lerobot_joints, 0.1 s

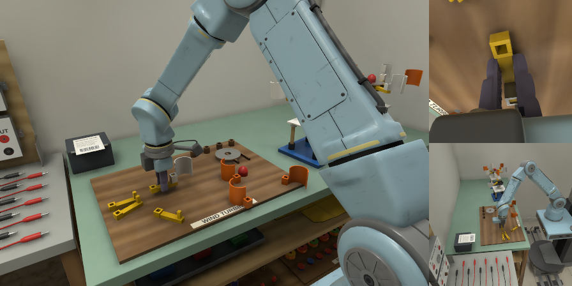R joints 4 40 26 107 -38 45 -66, 543 127 35, 1 1 -100, 100 3 1, 13. Torso joints 503. Base. Camera -38 291 417, 80 -43 -42, -48 -87 -3
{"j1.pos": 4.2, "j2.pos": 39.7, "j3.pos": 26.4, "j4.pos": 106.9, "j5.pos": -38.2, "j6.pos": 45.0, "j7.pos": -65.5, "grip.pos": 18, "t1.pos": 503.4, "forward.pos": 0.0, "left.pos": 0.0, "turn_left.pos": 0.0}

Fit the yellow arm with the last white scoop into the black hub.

{"j1.pos": 7.7, "j2.pos": 35.7, "j3.pos": 26.5, "j4.pos": 108.1, "j5.pos": -35.4, "j6.pos": 47.8, "j7.pos": -65.1, "grip.pos": 10, "t1.pos": 503.4, "forward.pos": 0.1, "left.pos": -0.2, "turn_left.pos": 0.0}
